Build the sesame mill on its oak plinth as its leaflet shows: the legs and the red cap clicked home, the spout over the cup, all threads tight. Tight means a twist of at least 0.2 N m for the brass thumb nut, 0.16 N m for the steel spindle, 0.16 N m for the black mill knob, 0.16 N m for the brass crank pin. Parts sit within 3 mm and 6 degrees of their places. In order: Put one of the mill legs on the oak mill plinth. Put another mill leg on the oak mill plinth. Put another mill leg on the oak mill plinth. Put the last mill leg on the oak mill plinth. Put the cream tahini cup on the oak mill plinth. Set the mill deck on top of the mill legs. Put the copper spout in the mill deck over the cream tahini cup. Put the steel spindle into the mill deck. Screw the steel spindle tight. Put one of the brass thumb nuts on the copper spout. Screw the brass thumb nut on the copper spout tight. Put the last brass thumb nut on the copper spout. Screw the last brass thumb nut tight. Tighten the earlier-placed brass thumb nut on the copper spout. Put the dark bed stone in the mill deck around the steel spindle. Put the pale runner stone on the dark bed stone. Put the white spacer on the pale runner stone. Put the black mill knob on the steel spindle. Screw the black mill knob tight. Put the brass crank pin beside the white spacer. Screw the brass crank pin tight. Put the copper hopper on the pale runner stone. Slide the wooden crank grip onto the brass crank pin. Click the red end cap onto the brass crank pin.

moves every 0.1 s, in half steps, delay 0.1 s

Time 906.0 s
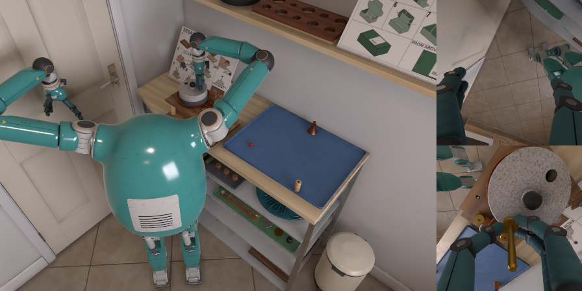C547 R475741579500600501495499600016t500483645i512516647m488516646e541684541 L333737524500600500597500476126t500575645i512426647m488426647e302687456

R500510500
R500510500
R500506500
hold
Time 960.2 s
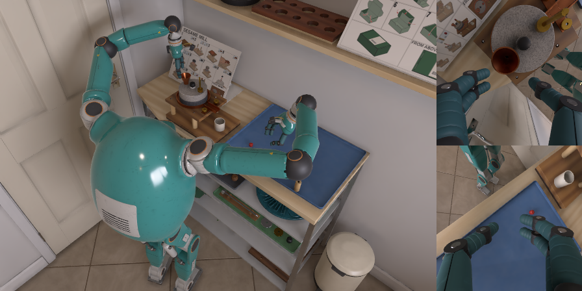C547 R553748498462591514477476594032t500475645i512524647m488524647e557694418 L449728592504600504509504400059t500539645i512463646m488462646e378688574

R551540445485478453500e494514476 L387508459498472502500
R558548438489474457500 L385514459496470502500
R564552432494472466500 L385516457496470502500e387498459
R568554428497472480500 L385512457496470502500
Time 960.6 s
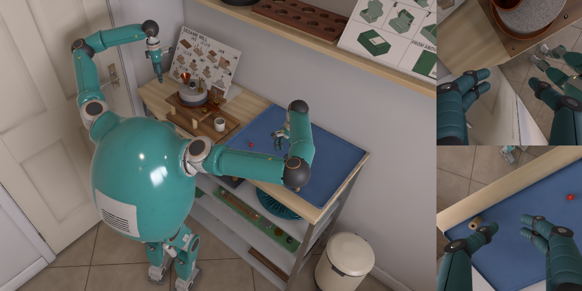C547 R565757486493600502456495590032t500475645i512524647m488524647e555697412 L425730584503600504530503405060t500539645i512463646m488462646e355688570

R566554430497472490500 L385512457496470502500
R562556436498474494500 L385516459496470502500
R547548453500480498500 L385516461496472502500
R528536472500488500500 L385514461496472502500
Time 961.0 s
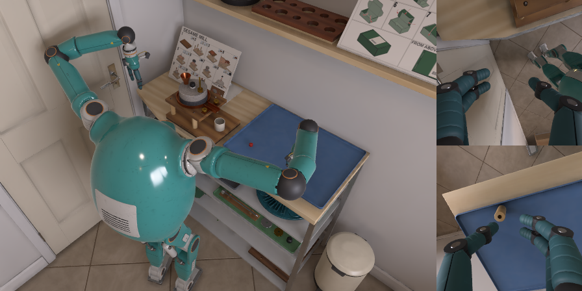C547 R579769471500600500440500580032t500475645i512524647m488524647e550700404 L400733575501600503550502413060t500539645i512463646m488462646e331689557

R513522487500494500500 L387514459494472502500
L391514461496472502500
L408510468496476500500
R500500500 L436506476498484500500
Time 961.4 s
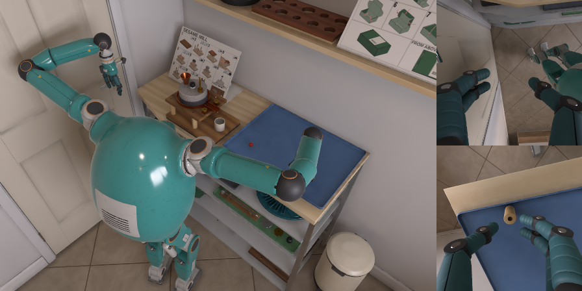C547 R581773469499600500436499577032t500475645i512524647m488524647e550700403 L376736566500600501567500425060t500539645i512463646m488462646e312691536

L465504486498490502500
L488502497
hold
hold
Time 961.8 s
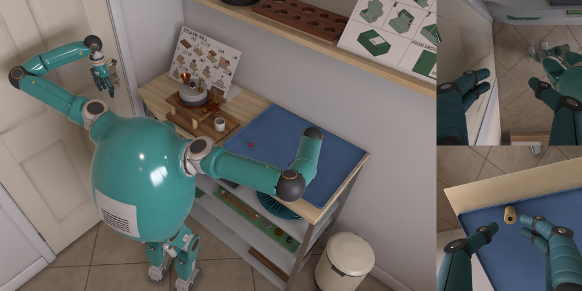C547 R582773469499600500436499577032t500475645i512524647m488524647e550700402 L370736564500600500571500430060t500539645i512463646m488462646e307692526

L500500500
R500504500
R500514500
R498528498 L500500500
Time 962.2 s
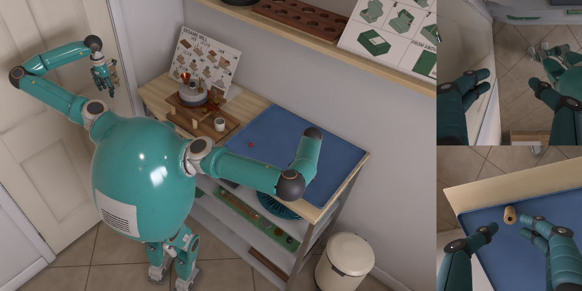C547 R582774469499600500436499577032t500475645i512524647m488524647e550700403 L370736564500600499571500430060t500539645i512463646m488462646e307692526

R498540498
R500540498
R500530500
R500518500
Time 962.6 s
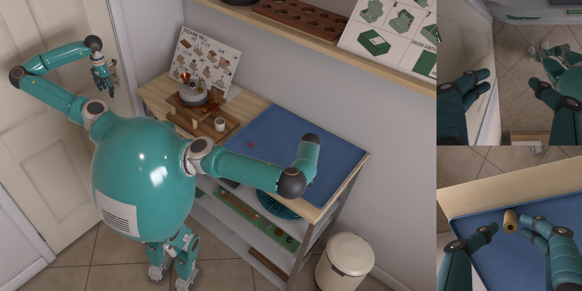C547 R581782468499600500436499577032t500475645i512524647m488524647e551699404 L370736564500600499571500430060t500539645i512463646m488462646e307692526

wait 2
R500500500
hold
Rt500505500i500494500m500495500
hold
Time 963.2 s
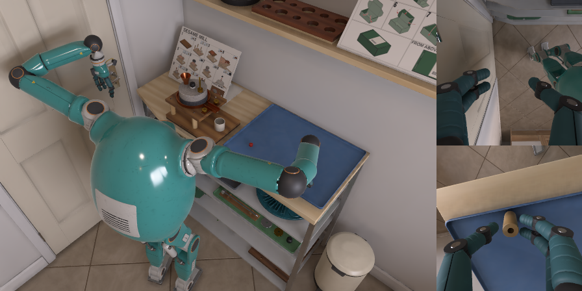C547 R581783469499600500436499577032t500475645i512524647m488524647e551699405 L370736564500600499571500430060t500539645i512463646m488462646e307692526

Rt500505500m500495500
Rt500505500i500494500m500494500
Rt500505500i500494500m500495500
Rt500505500i500494500m500494500
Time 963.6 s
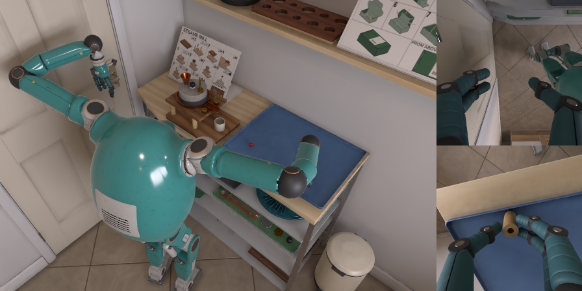C547 R581783469499600500436499577019t500481645i512517647m488517647e551699405 L370736564500600499571500430060t500539645i512463646m488462646e307692526

Rt500501500i500494500m500494500
Rt500503499i500497499m500497499
Rt500508496i500494497m500494497
Rt500514494i500492496m500492496
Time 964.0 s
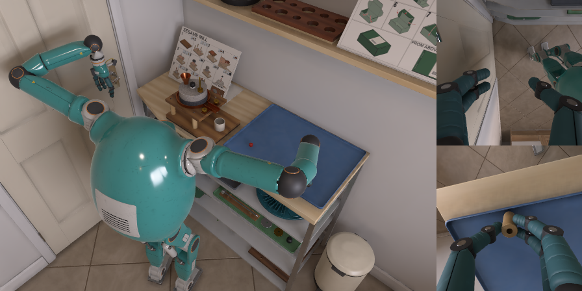C547 R581783469499600500436499577015t500482646i512514647m488515647e551699405 L370736564500600499571500430060t500539645i512463646m488462646e307692526

R500492500t500514494m500491496
R500480500t500513495i500491496m500490496e495508490
R491462509500498500500
R477444523500494500500
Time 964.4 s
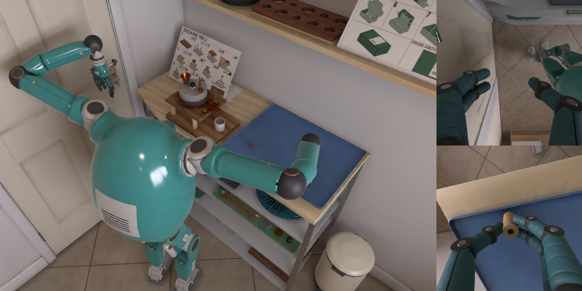C547 R581780469499600500436499577013t500484645i512513646m488515647e551700404 L370736564500600499571500430060t500539645i512463646m488462646e307692526

R459436545500490500500i500492497
R438440566500486500500
R425444579500482500500
R421446583500480500500
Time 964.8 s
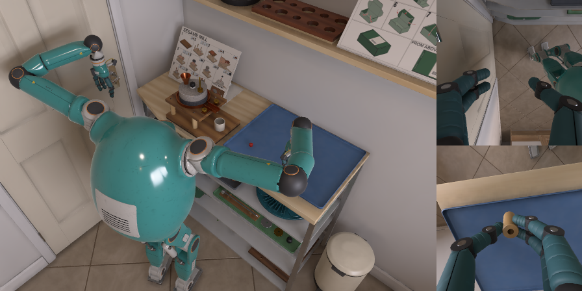C547 R571767480500600501430500571012t500484645i512513646m488514646e552699406 L370736564500600500571500430060t500539645i512463646m488462646e307692526

R419448585500480500500
R417448585498480502500
R417448585500480502500
R419448585500480502500e512460591
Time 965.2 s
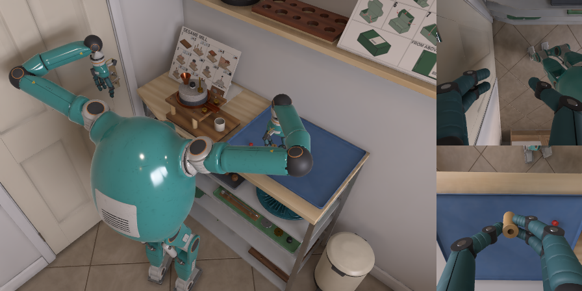C547 R553756498500600500420500560012t500484645i512513646m488514646e557694421 L370736564499600499571500430060t500539645i512463646m488462646e307692526

R421448585500480500500e504452598
R419446585500480500500e495452605
R419450583500480502500e489456603
R419448583500482502500
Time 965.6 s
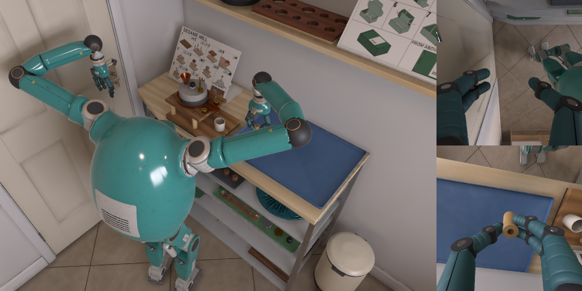C547 R536745516500600499412501548012t500484645i512513646m488514646e559684442 L370736564499600499571500430060t500539645i512463646m488462646e307692526

R419444585502482500500
R419448585500480500500
R419448585500480502500
R419448585502480502500e446466592
